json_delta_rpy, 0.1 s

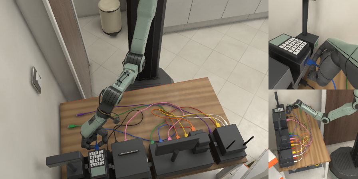R 795 -333 111, 44 9 -89, 22 -98 1, 4, tips 23 39 128, 24 70 131, 8 54 76, -14 52 67. Base. Camera 1149 -177 1108, -55 4 -84, 9 100 -2

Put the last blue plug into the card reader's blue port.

{"arm": {"grip": 0.00, "thumb": {"thumb_x": 1.0, "thumb_y": 7.0, "thumb_z": -4.6}, "index": {"index_x": 1.5, "index_y": -6.0, "index_z": -4.6}, "ring": {"ring_x": 0.0, "ring_y": -1.1, "ring_z": 1.0}}}
